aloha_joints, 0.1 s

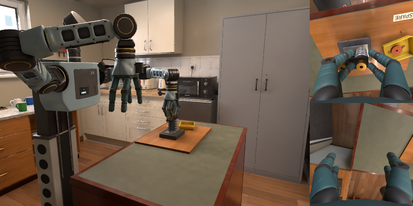R joints 128 59 -113 90 -71 101 119, 481 -338 1144, 0 0 -100, 0 100 0, 112, tips 19 -66 131, 19 66 131, -19 66 131, -19 -66 131. L joints 93 44 -94 92 -88 88 115, 514 200 989, 0 0 -100, 38 92 0, 30, tips 19 23 131, 19 -23 131, -19 -23 131, -19 24 131. Torso joints 720. Base. Camera 730 -905 1253, -27 95 -18, 96 27 -1
[1.625, 0.773, -1.634, 1.609, -1.533, 1.540, 2.013, 0.27, 0.019, 0.023, 0.131, 0.019, -0.023, 0.131, -0.019, -0.023, 0.131, -0.019, 0.024, 0.131, 2.241, 1.031, -1.971, 1.571, -1.239, 1.756, 2.074, 1.00, 0.019, -0.066, 0.131, 0.019, 0.066, 0.131, -0.019, 0.066, 0.131, -0.019, -0.066, 0.131, 0.720, 0.000, 0.000, 0.000]

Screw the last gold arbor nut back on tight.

[1.622, 0.762, -1.630, 1.618, -1.536, 1.542, 2.443, 0.27, 0.019, 0.023, 0.131, 0.019, -0.024, 0.132, -0.019, -0.023, 0.131, -0.019, 0.024, 0.131, 2.242, 1.031, -1.971, 1.571, -1.239, 1.756, 2.074, 1.00, 0.019, -0.066, 0.131, 0.019, 0.066, 0.131, -0.019, 0.066, 0.131, -0.019, -0.066, 0.131, 0.720, 0.000, 0.000, 0.000]
